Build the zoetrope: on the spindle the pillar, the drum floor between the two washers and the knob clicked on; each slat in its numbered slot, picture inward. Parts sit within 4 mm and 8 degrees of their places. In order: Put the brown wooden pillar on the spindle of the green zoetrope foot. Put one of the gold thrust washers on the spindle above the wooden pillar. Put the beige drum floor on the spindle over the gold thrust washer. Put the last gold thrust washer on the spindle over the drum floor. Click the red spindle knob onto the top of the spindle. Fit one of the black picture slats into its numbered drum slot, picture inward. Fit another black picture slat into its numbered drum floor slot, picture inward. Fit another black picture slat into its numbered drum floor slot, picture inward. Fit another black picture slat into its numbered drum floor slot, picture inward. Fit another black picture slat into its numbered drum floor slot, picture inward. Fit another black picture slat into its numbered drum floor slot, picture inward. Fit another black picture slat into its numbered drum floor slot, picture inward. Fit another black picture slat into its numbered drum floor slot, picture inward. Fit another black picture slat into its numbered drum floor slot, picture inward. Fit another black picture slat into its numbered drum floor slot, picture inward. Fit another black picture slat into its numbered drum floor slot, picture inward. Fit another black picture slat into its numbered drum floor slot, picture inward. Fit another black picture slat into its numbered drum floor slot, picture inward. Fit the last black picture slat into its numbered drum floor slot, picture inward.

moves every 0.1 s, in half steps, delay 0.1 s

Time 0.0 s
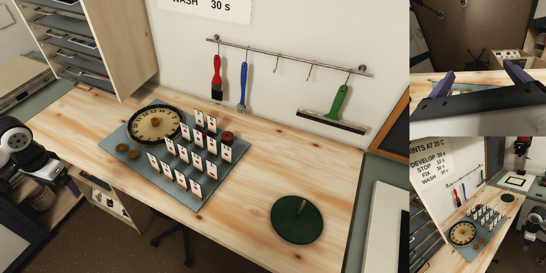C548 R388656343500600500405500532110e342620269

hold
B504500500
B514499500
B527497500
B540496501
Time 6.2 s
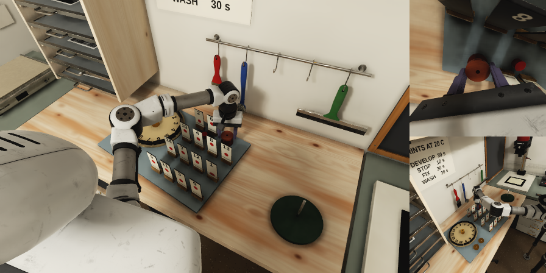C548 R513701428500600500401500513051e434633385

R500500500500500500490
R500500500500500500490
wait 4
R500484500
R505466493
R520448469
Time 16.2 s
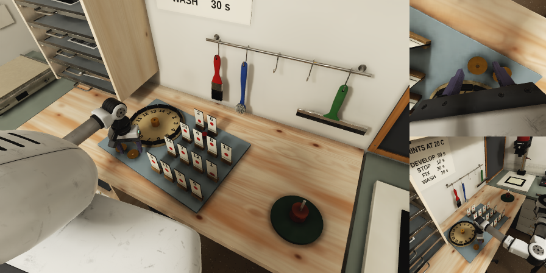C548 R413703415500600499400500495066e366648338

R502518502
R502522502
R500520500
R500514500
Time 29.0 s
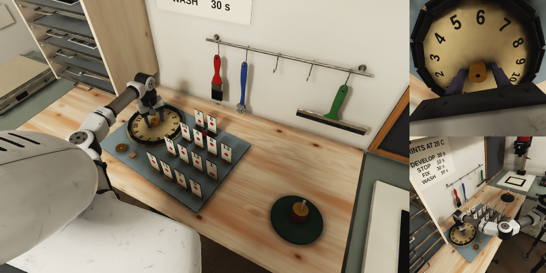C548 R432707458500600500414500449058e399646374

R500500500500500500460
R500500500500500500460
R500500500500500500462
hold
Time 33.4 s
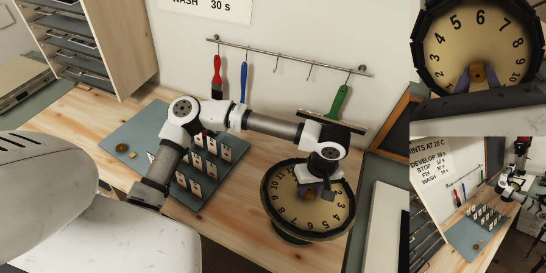C548 R566672342500600500401500489033e481619375

R498508500
R498502500
hold
R500498500
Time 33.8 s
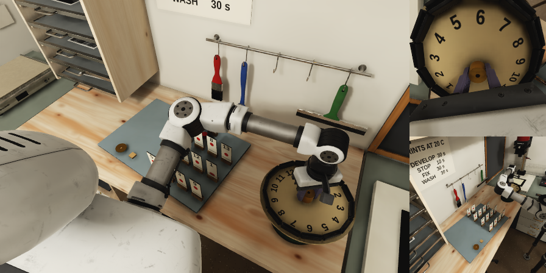C548 R565674342500600500401500489033e482621375

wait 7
R500500498
R500504498
R500508500
R500508500
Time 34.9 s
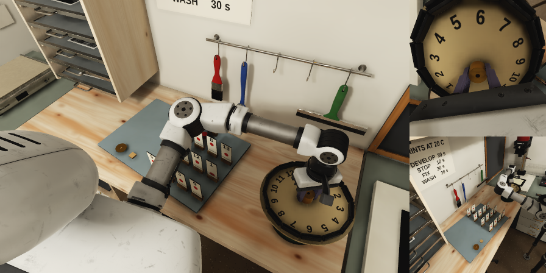C548 R566675342500600500401500489033e482621375

R500508500
R500508500
R500508500
R500508500
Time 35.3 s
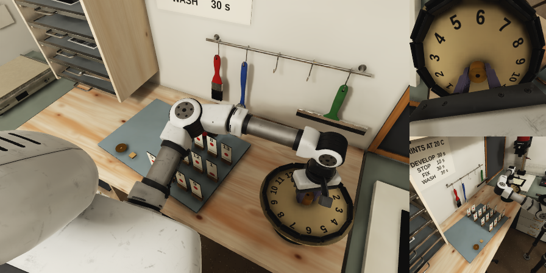C548 R566678342500600500401500489033e482622375

R500508500
R500506500
hold
hold
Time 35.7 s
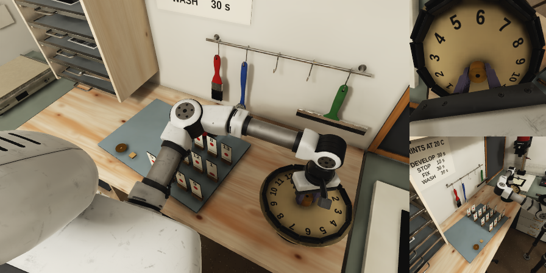C548 R566680342500600500401500489033e482623376

hold
R500508500
R500522498
R500536500
R500542500
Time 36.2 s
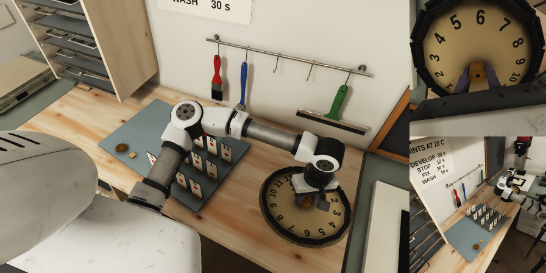C548 R566683341500600500401500489033e482624376

R500538500
R500526500
R500514500
R500508500502500500525
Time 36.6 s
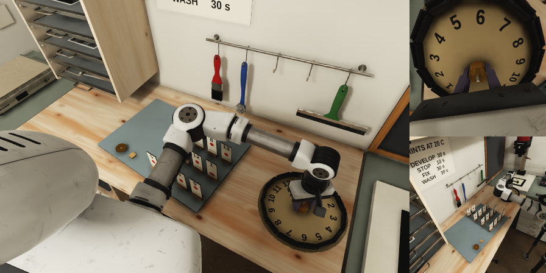C548 R566691342500600500401500489033e483628377

hold
hold
hold
hold
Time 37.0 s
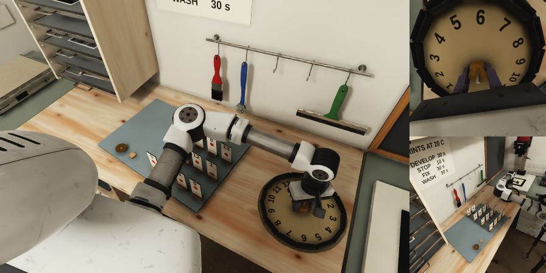C548 R566691342500600501401500489050e483628377

hold
hold
hold
R500484500
R498466500498500498500
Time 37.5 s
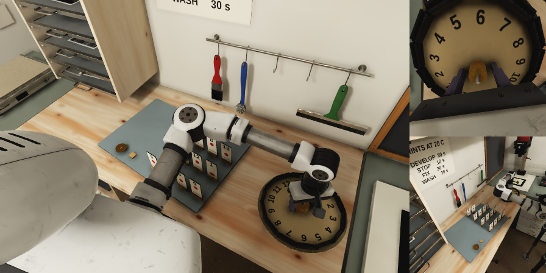C548 R566690342500600501401500489058e483628377

R494444501
R487430505500500500500
R460432515
R430444528500500500508
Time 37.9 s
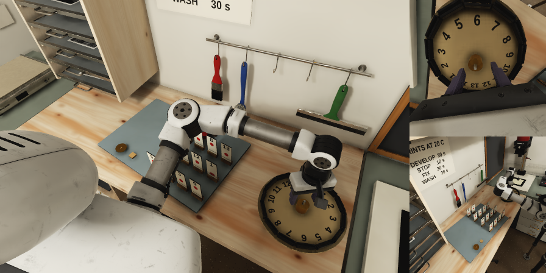C548 R563678342501600500401501489058e480623377

R403462540
R387476546
R382490547498500502500
R380498550
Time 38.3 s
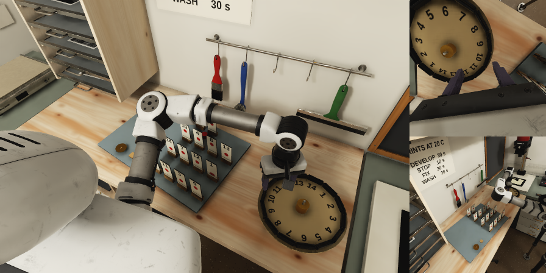C548 R542671351501600500401501489066e460619381

R378504550
R378508550
R380510550
R380512550
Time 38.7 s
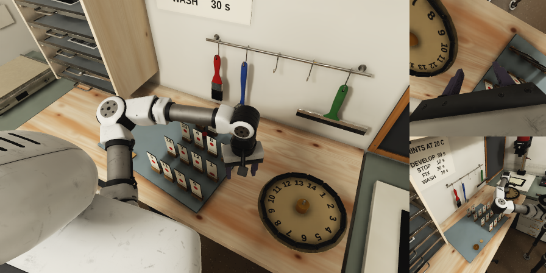C548 R512672364501600500401501489066e424624381

R380512550500498502500
R380510552
R383510553
R383512555e393506428
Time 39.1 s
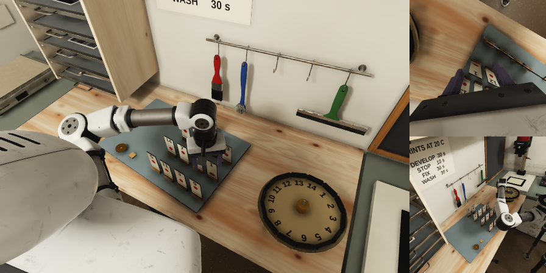C548 R490674374501600501401501488066e404629374

R384512559498498500500e402496420
R385510561
R387510562e433512431
R387510564500498502500e443492429
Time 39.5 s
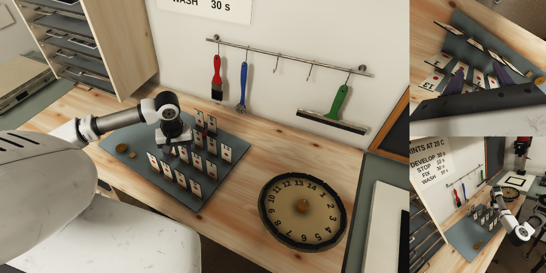C548 R461676388501600499401501488066e379633354

R387510564e453498437
R387512562e462516449
R387516564e468522458
R388518566502498502500
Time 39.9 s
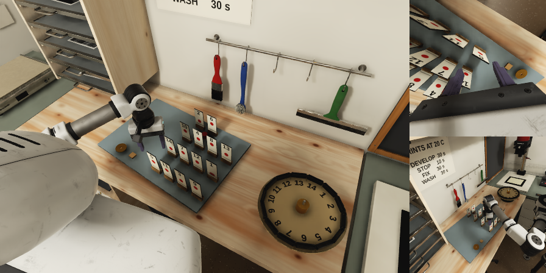C548 R437679402501600499401500487066e370635343

R389522564
R391528564
R395538563
R402546557
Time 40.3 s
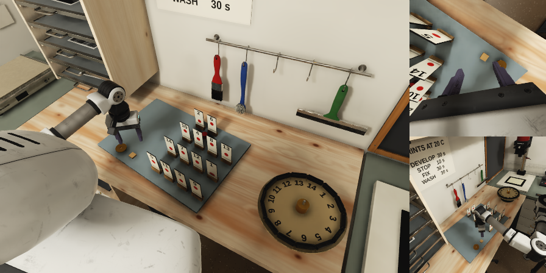C548 R413685415500600500401500486066e367640339

R422552546
R446556535
R470552523
R488544511
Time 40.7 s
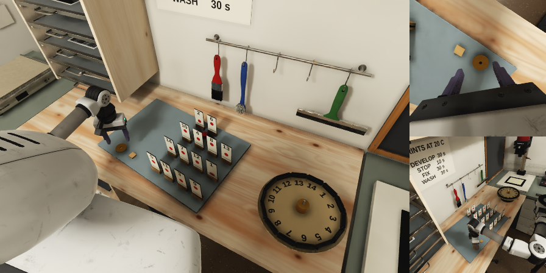C548 R400695423500600500401500486066e367645339

R497532503
R500522502
R500512502
R502506500
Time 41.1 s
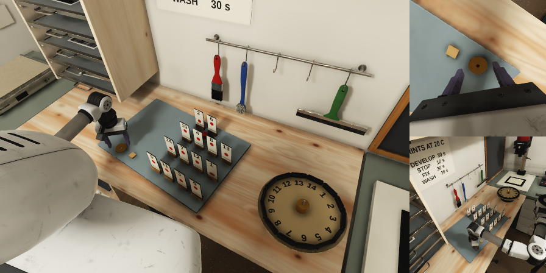C548 R399702423500600500401500486066e366648339

hold
R500500500
hold
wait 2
R498508502
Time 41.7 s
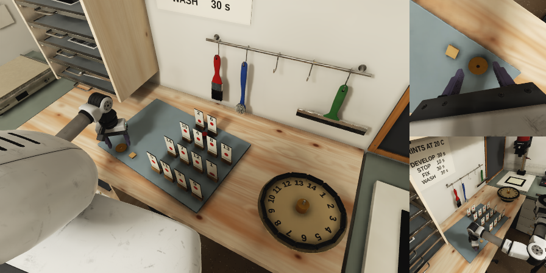C548 R399702423500600500401500486066e366649339

R499518504
R498522502
R498520502
R498514500
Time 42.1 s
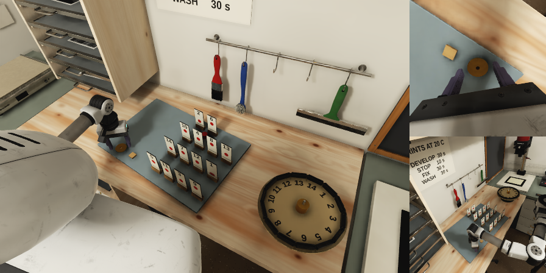C548 R399706424500600500401500486066e367650340

R500508500
hold
hold
R500500500500500500460
R500500500500500500460
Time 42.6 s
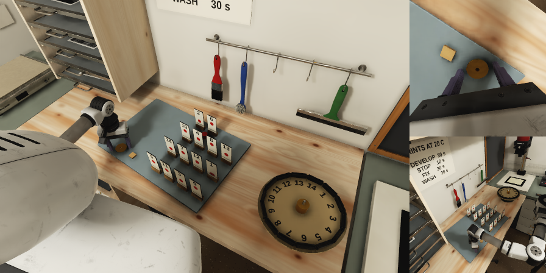C548 R399707424500600500401500486066e367651340

R500500500500500500460
R500500500500500500460
R500500500500500500460
R500500500500500500490
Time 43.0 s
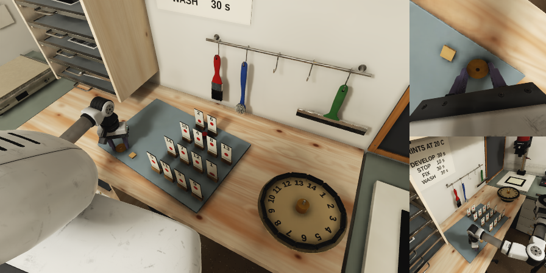C548 R399707424500600500401500486046e367651340

R500500500500500500490
R500500500500500500490
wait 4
R500484500
R504466499
R521440491
R541422483
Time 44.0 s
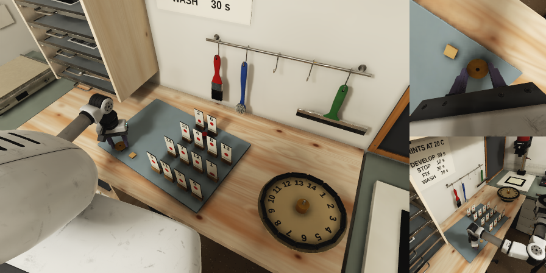C548 R400702424500600500401500486046e367649340

R571420472
R596432462
R609448455
R617460453
